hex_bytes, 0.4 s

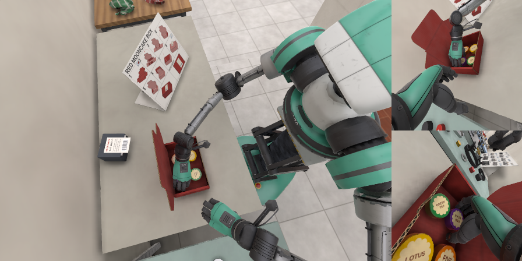R -91 836 140, -29 96 -5, 19 0 -98, 68, tips 15 5 124, 21 88 126, 4 88 125, -13 89 122, -28 90 109. L 67 699 -6, -2 100 0, 81 1 -59, 80, tips 15 1 125, 21 -95 125, 4 -94 125, -12 -94 122, -27 -96 107. Base. Camera 1639, -3 91 41, 100 3 0

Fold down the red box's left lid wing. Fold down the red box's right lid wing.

7E17FA7777F88007E549180080080080080080080080080080080080080980F7F97DE7D17E87F57C58AB39B7FF7C18008018428017FF84F8007FF84F8007FF89A827800800800
